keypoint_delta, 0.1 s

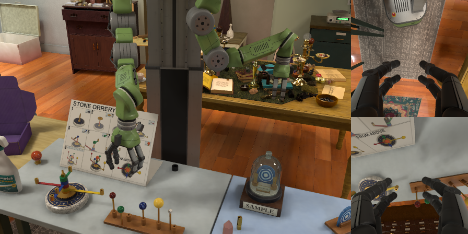R -171 705 988, -10 99 -9, 87 4 -50, 64, tips 18 -45 147, 18 35 147, -18 38 147, -18 -37 147. L 467 653 1480, 0 100 0, 26 0 97, 40, tips 18 28 147, 18 -28 147, -18 -28 147, -18 28 146. Base. Camera 847, 0 46 89, 100 0 0

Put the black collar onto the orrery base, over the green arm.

R553512509514501494492499504t500509500i500495500m500491500r500508500 L500500500499501496502501504i500499499m500499499r500500500 B500500500
